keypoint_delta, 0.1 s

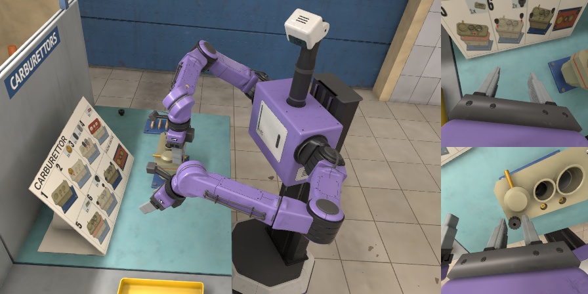R -70 783 888, 1 100 0, 20 0 98, 33. L -135 815 717, -57 77 28, 44 0 90, 60. Base. Camera 929, 5 64 77, 100 -8 0

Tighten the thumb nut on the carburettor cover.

R501500500531500503465501496 L500500500 B500500500
